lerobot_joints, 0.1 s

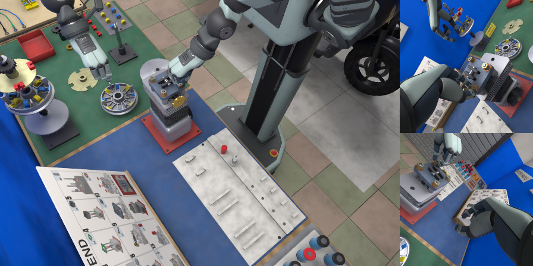R joints 116 12 37 50 2 -68 -85, 613 -80 294, -1 0 -100, 0 100 0, 10, tips 12 23 104, 13 56 105, 6 36 62, -9 34 55. L joints 146 7 47 125 38 7 7, 446 31 260, 0 0 -100, -97 23 0, 2, tips 13 -29 104, 13 -50 105, 6 -37 54, -8 -35 48. Torso joints 824. Base. Camera 723 452 880, -31 -37 -88, -80 59 4
{"right_j1.pos": 116.3, "right_j2.pos": 11.6, "right_j3.pos": 37.0, "right_j4.pos": 50.4, "right_j5.pos": 2.0, "right_j6.pos": -67.8, "right_j7.pos": -84.8, "right_grip.pos": 13, "right_thumb_x.pos": 12.3, "right_thumb_y.pos": 23.0, "right_thumb_z.pos": 104.3, "right_index_x.pos": 13.0, "right_index_y.pos": 55.5, "right_index_z.pos": 105.3, "right_middle_x.pos": 5.6, "right_middle_y.pos": 36.4, "right_middle_z.pos": 62.1, "right_ring_x.pos": -8.5, "right_ring_y.pos": 33.6, "right_ring_z.pos": 55.3, "left_j1.pos": 146.2, "left_j2.pos": 7.5, "left_j3.pos": 46.9, "left_j4.pos": 125.3, "left_j5.pos": 38.2, "left_j6.pos": 6.7, "left_j7.pos": 6.6, "left_grip.pos": 2, "left_thumb_x.pos": 13.2, "left_thumb_y.pos": -29.2, "left_thumb_z.pos": 104.2, "left_index_x.pos": 13.1, "left_index_y.pos": -50.1, "left_index_z.pos": 104.9, "left_middle_x.pos": 5.7, "left_middle_y.pos": -37.2, "left_middle_z.pos": 53.7, "left_ring_x.pos": -8.5, "left_ring_y.pos": -35.1, "left_ring_z.pos": 48.2, "t1.pos": 824.3, "forward.pos": 0.0, "left.pos": 0.0, "turn_left.pos": 0.0}

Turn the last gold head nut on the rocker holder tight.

{"right_j1.pos": 116.3, "right_j2.pos": 11.7, "right_j3.pos": 36.9, "right_j4.pos": 50.7, "right_j5.pos": 2.0, "right_j6.pos": -67.6, "right_j7.pos": -84.9, "right_grip.pos": 12, "right_thumb_x.pos": 12.0, "right_thumb_y.pos": 22.7, "right_thumb_z.pos": 104.5, "right_index_x.pos": 12.9, "right_index_y.pos": 55.4, "right_index_z.pos": 105.2, "right_middle_x.pos": 5.5, "right_middle_y.pos": 36.4, "right_middle_z.pos": 61.5, "right_ring_x.pos": -8.6, "right_ring_y.pos": 33.6, "right_ring_z.pos": 55.4, "left_j1.pos": 145.6, "left_j2.pos": 16.2, "left_j3.pos": 38.3, "left_j4.pos": 123.9, "left_j5.pos": 18.0, "left_j6.pos": 2.4, "left_j7.pos": -29.5, "left_grip.pos": 0, "left_thumb_x.pos": 13.5, "left_thumb_y.pos": -38.4, "left_thumb_z.pos": 100.6, "left_index_x.pos": 14.2, "left_index_y.pos": -41.3, "left_index_z.pos": 102.0, "left_middle_x.pos": 5.7, "left_middle_y.pos": -37.7, "left_middle_z.pos": 53.2, "left_ring_x.pos": -8.4, "left_ring_y.pos": -35.6, "left_ring_z.pos": 47.7, "t1.pos": 825.3, "forward.pos": 0.0, "left.pos": 0.0, "turn_left.pos": 0.0}
